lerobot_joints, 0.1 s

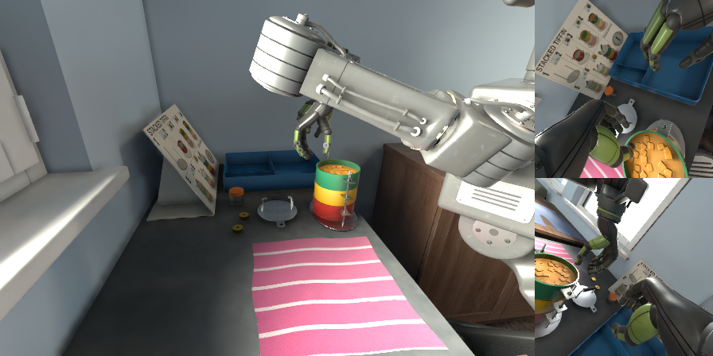R joints 77 27 -63 84 110 -56 -37, 518 38 203, 4 42 -91, 9 90 42, 34, tips 15 22 125, 21 72 125, 4 72 125, -12 72 122, -28 74 109. L joints 120 42 -104 120 92 -90 100, 405 150 186, -26 -10 -96, -87 -42 27, 27, tips 15 -26 124, 21 -68 126, 4 -68 125, -13 -68 122, -28 -70 109. Torso joints 284. Base. Camera -31 707 420, 69 -59 -41, -65 -76 -1
{"right_j1.pos": 77.4, "right_j2.pos": 26.9, "right_j3.pos": -63.4, "right_j4.pos": 83.9, "right_j5.pos": 110.0, "right_j6.pos": -56.5, "right_j7.pos": -36.9, "right_grip.pos": 36, "right_thumb_x.pos": 15.0, "right_thumb_y.pos": 22.2, "right_thumb_z.pos": 124.6, "right_index_x.pos": 20.9, "right_index_y.pos": 71.6, "right_index_z.pos": 125.3, "right_middle_x.pos": 4.1, "right_middle_y.pos": 71.7, "right_middle_z.pos": 125.3, "right_ring_x.pos": -12.4, "right_ring_y.pos": 71.9, "right_ring_z.pos": 121.8, "right_little_x.pos": -27.8, "right_little_y.pos": 74.5, "right_little_z.pos": 109.0, "left_j1.pos": 120.0, "left_j2.pos": 41.6, "left_j3.pos": -104.1, "left_j4.pos": 119.9, "left_j5.pos": 91.6, "left_j6.pos": -89.9, "left_j7.pos": 100.5, "left_grip.pos": 28, "left_thumb_x.pos": 15.3, "left_thumb_y.pos": -25.9, "left_thumb_z.pos": 124.0, "left_index_x.pos": 21.4, "left_index_y.pos": -68.0, "left_index_z.pos": 125.6, "left_middle_x.pos": 3.9, "left_middle_y.pos": -67.5, "left_middle_z.pos": 125.3, "left_ring_x.pos": -12.6, "left_ring_y.pos": -68.3, "left_ring_z.pos": 121.5, "left_little_x.pos": -27.6, "left_little_y.pos": -70.5, "left_little_z.pos": 109.2, "t1.pos": 283.6, "forward.pos": 0.0, "left.pos": 0.0, "turn_left.pos": 0.0}

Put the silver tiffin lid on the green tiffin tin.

{"right_j1.pos": 77.4, "right_j2.pos": 26.8, "right_j3.pos": -63.4, "right_j4.pos": 83.8, "right_j5.pos": 110.0, "right_j6.pos": -56.5, "right_j7.pos": -37.0, "right_grip.pos": 36, "right_thumb_x.pos": 15.2, "right_thumb_y.pos": 22.6, "right_thumb_z.pos": 124.2, "right_index_x.pos": 20.9, "right_index_y.pos": 70.8, "right_index_z.pos": 125.4, "right_middle_x.pos": 4.1, "right_middle_y.pos": 71.0, "right_middle_z.pos": 125.4, "right_ring_x.pos": -12.4, "right_ring_y.pos": 71.8, "right_ring_z.pos": 121.8, "right_little_x.pos": -27.7, "right_little_y.pos": 74.3, "right_little_z.pos": 108.9, "left_j1.pos": 120.8, "left_j2.pos": 41.6, "left_j3.pos": -103.3, "left_j4.pos": 119.1, "left_j5.pos": 92.9, "left_j6.pos": -90.9, "left_j7.pos": 99.5, "left_grip.pos": 28, "left_thumb_x.pos": 15.2, "left_thumb_y.pos": -26.0, "left_thumb_z.pos": 124.0, "left_index_x.pos": 21.4, "left_index_y.pos": -68.1, "left_index_z.pos": 125.6, "left_middle_x.pos": 3.9, "left_middle_y.pos": -67.6, "left_middle_z.pos": 125.3, "left_ring_x.pos": -12.3, "left_ring_y.pos": -68.2, "left_ring_z.pos": 121.4, "left_little_x.pos": -27.5, "left_little_y.pos": -70.4, "left_little_z.pos": 108.7, "t1.pos": 283.5, "forward.pos": 0.0, "left.pos": 0.0, "turn_left.pos": 0.0}
